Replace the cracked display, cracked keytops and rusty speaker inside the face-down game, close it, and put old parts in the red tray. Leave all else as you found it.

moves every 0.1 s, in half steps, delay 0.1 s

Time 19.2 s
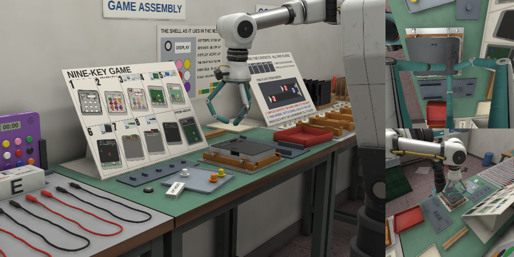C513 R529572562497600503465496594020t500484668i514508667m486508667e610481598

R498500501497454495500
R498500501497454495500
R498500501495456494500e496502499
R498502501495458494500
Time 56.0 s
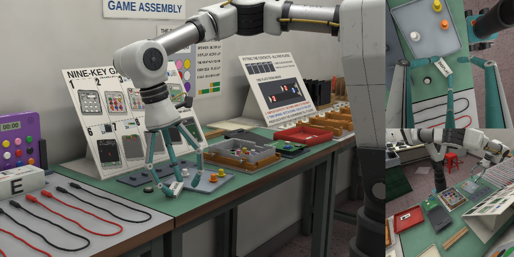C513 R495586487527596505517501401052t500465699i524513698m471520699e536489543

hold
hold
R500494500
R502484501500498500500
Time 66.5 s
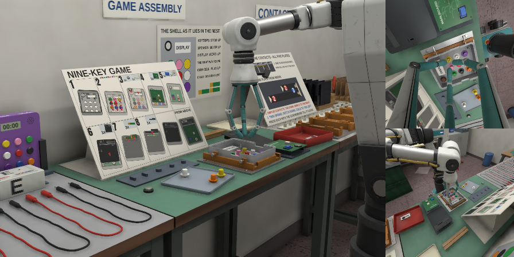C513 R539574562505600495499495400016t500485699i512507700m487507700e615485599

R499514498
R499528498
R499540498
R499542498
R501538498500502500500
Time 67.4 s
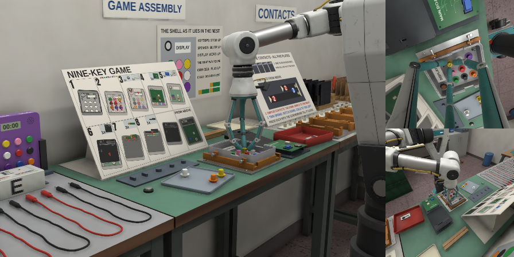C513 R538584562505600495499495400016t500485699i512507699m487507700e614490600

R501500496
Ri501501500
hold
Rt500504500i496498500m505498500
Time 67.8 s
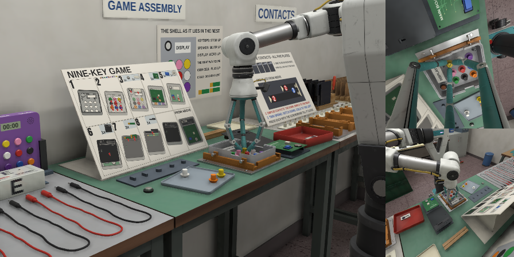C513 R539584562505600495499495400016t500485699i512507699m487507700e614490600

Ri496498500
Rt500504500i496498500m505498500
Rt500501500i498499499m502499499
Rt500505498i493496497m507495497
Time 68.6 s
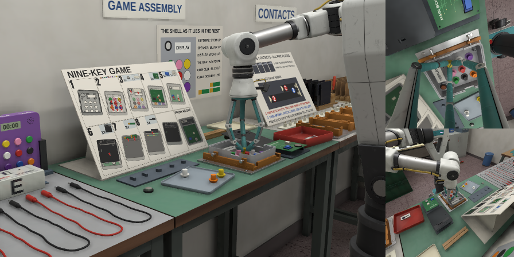C513 R539584562505600495499495400008t500490699i509505699m491505699e614490600

hold
hold
R501488498
R501474498e504484499
R506450502
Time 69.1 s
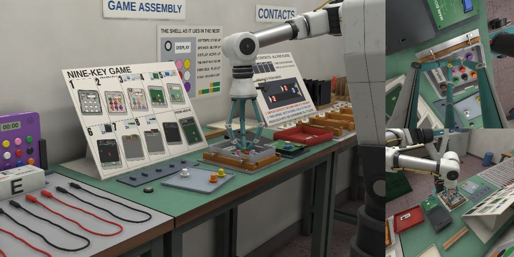C513 R539584562505600495498495400009t500489699i509505699m491505699e614490600

R514434508
R541428531
R569436554
R593458574
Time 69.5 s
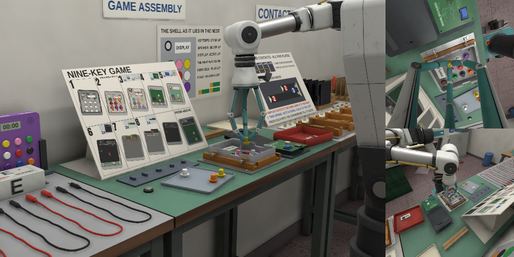C513 R541575564505600495499495400009t500489699i509505699m491505699e618485600

R605478582
R607492587501500498500
R609496587e628520478
R609496587
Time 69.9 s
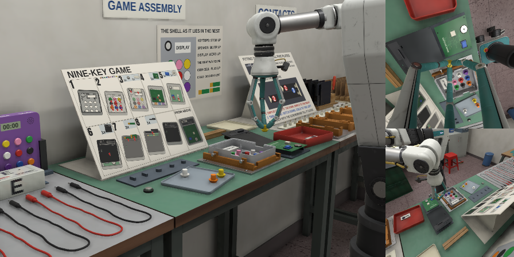C513 R557570577504600495498495400008t500489699i509505699m491505699e640487599

R609498587
R610502586
R606512584
R589536571
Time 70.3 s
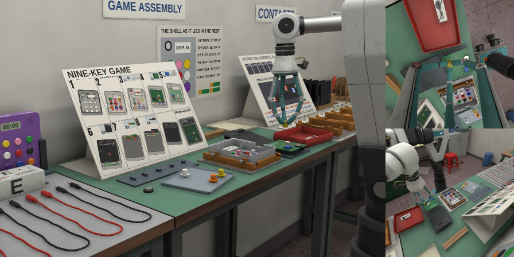C513 R576570592505600495499495400008t500489699i509505699m491505699e661491593

R568560552
R541568531
R521560515
R509544505
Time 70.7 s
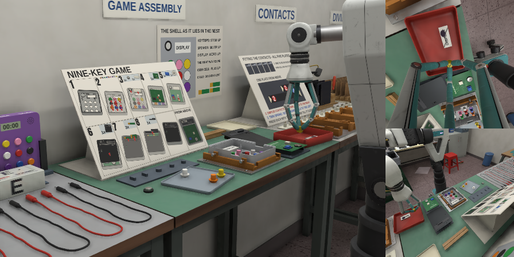C513 R588578603505600495499495400008t500489699i509505699m491505699e671496589

R502532499t500504499i494496498m506497498
R501520498t500501499i498499499m502499499
Rt500499500i501500500m499500500
Rt500499500i501501500m499501500
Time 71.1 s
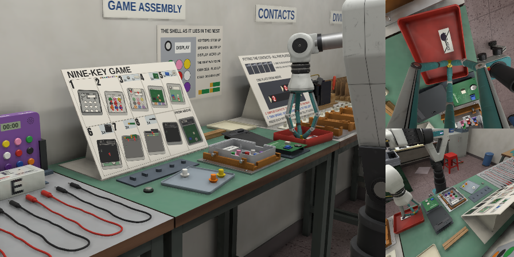C513 R590585604505600495499495400009t500489699i510505699m491505699e672497589

Rt500498500i501501500m499501500
Rt500498500i502501500m498501500
hold
Ri502501500m498501500
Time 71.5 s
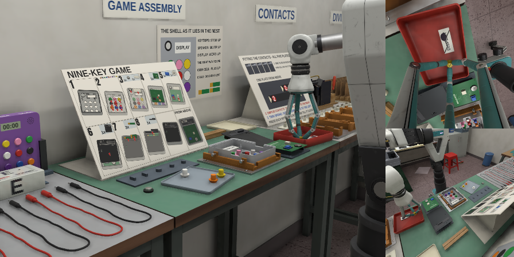C513 R589586604505600495499495400015t500486699i512507699m488507699e671498589

Rt500499501
Ri501501500m499501500
Rt500499500
Rt500499500
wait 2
R501486498
R501476498
R497460495502498501500
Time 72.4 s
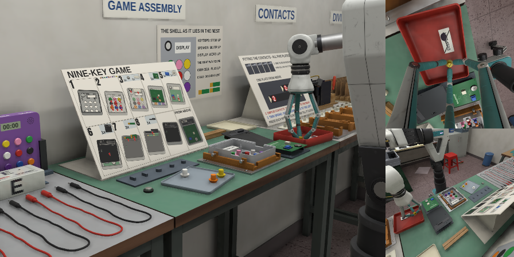C513 R590585604505600495498495400019t500484699i514508699m487508699e672497589

R493448488502494501500
R478432470500490500500e492484506
R461424449500486500500e475474513
R440438423500482500500
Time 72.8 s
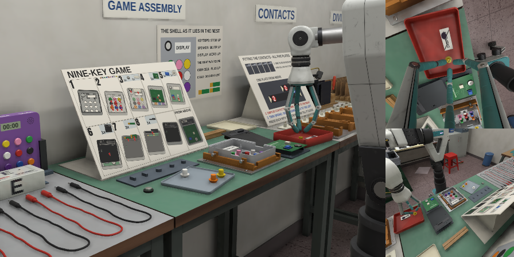C513 R588578602505600496501496400019t500484700i514508699m487508699e672496588

R425462404501480498500
R418484392501480498500
R413494388500482500500
R411496385499482502500e395472531
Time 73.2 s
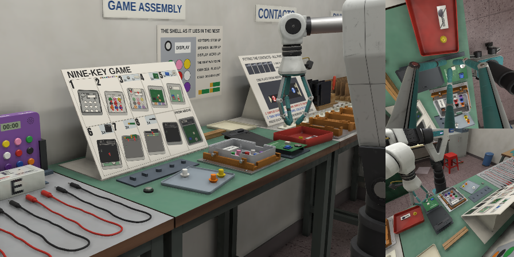C513 R577570588506600497512496401019t500484700i514508699m487508699e661491593

R411498385498482501500e385474528
R413498386498482499500e377472521
R413498388498482499500e374474516
R413496386499482502500
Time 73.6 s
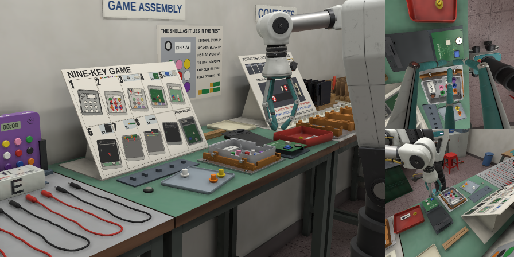C513 R560570568507600498523496403019t500484700i514508699m487508699e635485599

R414500384499482502500
R411500387499482502500
R411498387498482499500e357486482
R413498388500482500500
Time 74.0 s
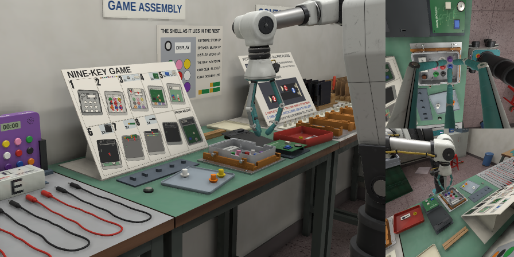C513 R546570549507600498534496406019t500484700i514508699m487508699e610482598

R413498388499482502500
R413498388499482502500
R415502388498484501500
R423514397500486500500
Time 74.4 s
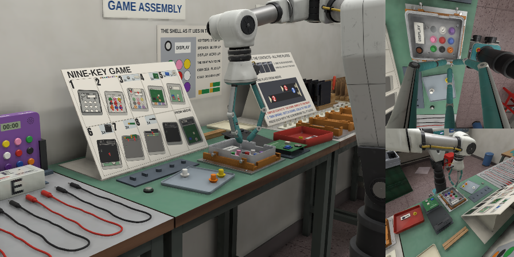C513 R531570531507600499543496410019t500484700i514508699m487508699e585480590

R434526413499488502500
R454530438499492502500e434516463
R472528462
R487518481
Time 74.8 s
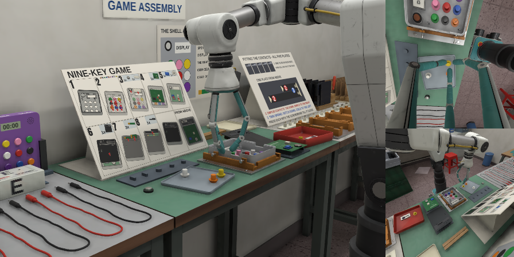C513 R521574518507600500549496413019t500484700i514508699m487508699e572482584

hold
hold
hold
R501506496500490500500
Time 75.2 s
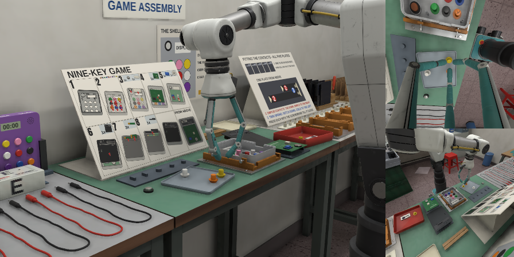C513 R519576516507600499549496413019t500484700i514508699m487508699e570483583

R499516496500478500500
R500526494500464500500
R500534494500458500500
R500534494500464500500
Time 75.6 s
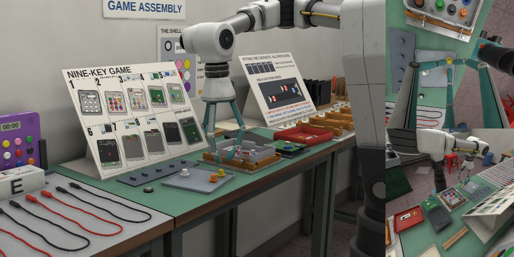C513 R519579516507600500560496420019t500484700i514508699m487508699e569485582

R499532496
R501528496
R501524496
hold
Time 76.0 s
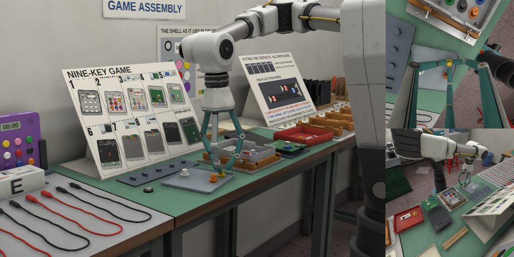C513 R519585515507600500570495429019t500484700i514508699m487508699e568488582

hold
hold
R501498498
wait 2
Rt500505500i496498500m504498500
hold
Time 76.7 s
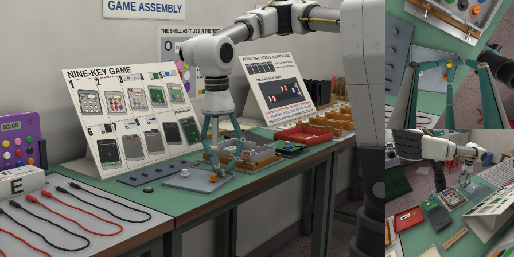C513 R519586516507600501570495428017t500485700i513507699m487507699e567489582

Rt500505500i496498500m504498500
Rt500505500i496498500m504497500
Rt500502499i498498499m503498499
Rt500506497i492495496m508495496
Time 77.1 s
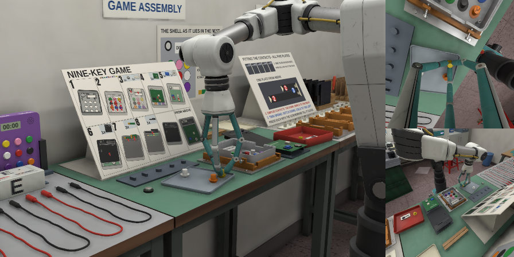C513 R519586516507600501570496428010t500489700i510506700m490506700e567489582

Ri491495496m509495496
hold
Rt500506498i492496497
hold
hold
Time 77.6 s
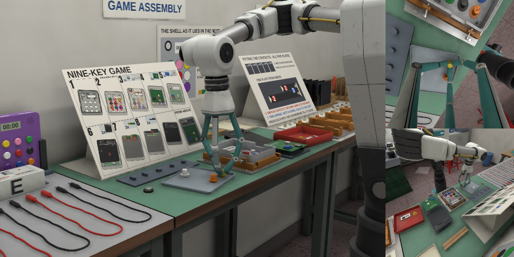C513 R519586516507600501570496428009t500490699i509506699m491505699e567489582

R501490498
R501478498
R501456502500510500500
R505438512502520501500
R515426534502536501500
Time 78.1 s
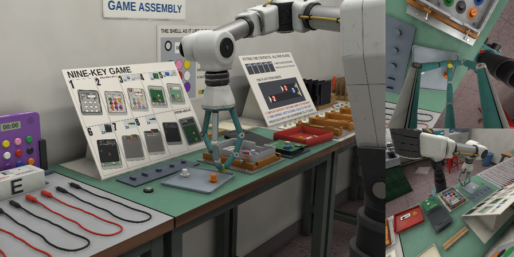C513 R519582516507600500568496427009t500490699i509506699m491505699e568488582

R526424558500548500500e576454540
R539442585500554500500
R546466604500554500500
R551486614500552500500
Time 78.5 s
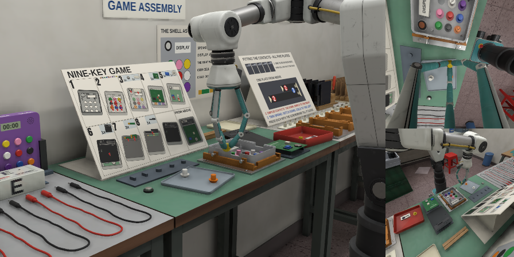C513 R524570529506600499543496410008t500490699i509506699m491505699e583480590

R550494618500552500500
R552498618501552498500
R551502614501552498500
R545512601501542498500
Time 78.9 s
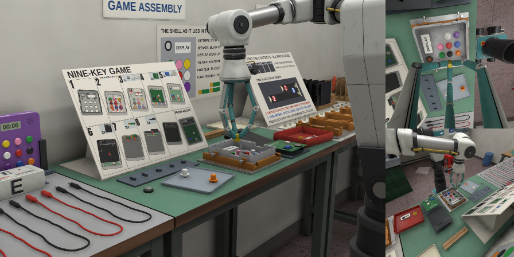C513 R533570549505600496514496401008t500490699i509506699m491505699e604482597

R537520584501532498500e577514515
R526526558
R516524536
R508518515502502501500
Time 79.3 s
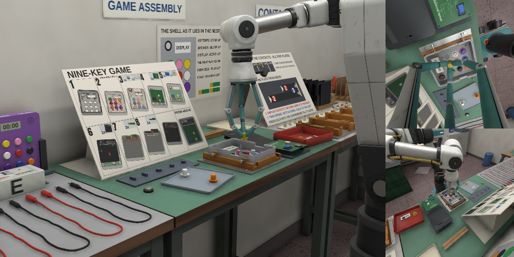C513 R538574561506600495500495400008t500490699i509506699m491505699e614484599

hold
hold
hold
R499496498
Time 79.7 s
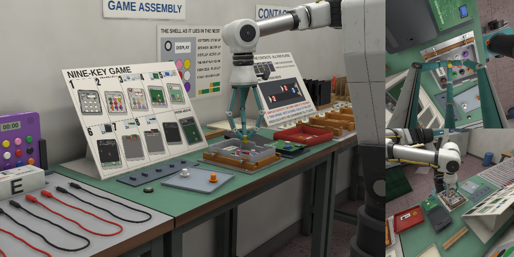C513 R539575562505600496499496400008t500490699i509506699m491505699e615485599

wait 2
R499508498
R501520498
R501530498
R501534498
